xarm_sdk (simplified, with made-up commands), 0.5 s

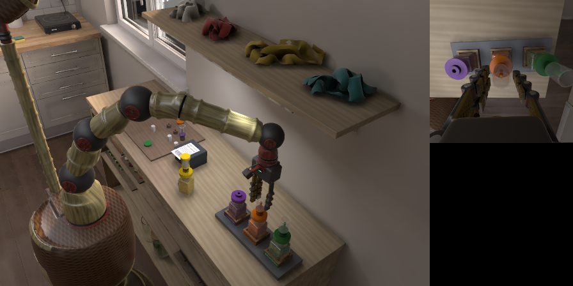R 504 -500 211, 0 0 -100, -1 -100 0, 46. Base. Camera -174 -1080 1112, 50 63 -60, 79 -61 2
arm.set_servo_cartesian([503.9, -500.3, 211.3, -179.8, -0.3, -0.4])
arm.set_gripper_position(293)
base.move(0.0, 0.0, 0.0)

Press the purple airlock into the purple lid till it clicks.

arm.set_servo_cartesian([505.8, -490.5, 245.4, -179.8, -0.3, -0.4])
arm.set_gripper_position(319)
base.move(0.1, -0.1, 0.0)
